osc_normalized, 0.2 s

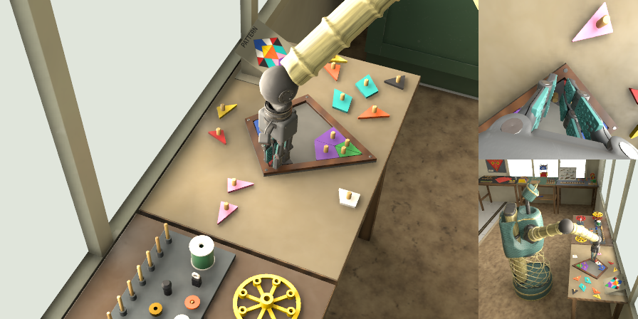R 710 -339 43, 0 0 -100, 86 -52 0, 18. Base. Camera 523 787 1281, 16 -65 -74, -97 -23 -2

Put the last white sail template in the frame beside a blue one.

[0.001, -0.001, 0.017, 0.000, 0.000, 0.000, 0.68, 0.000, 0.000, 0.000]
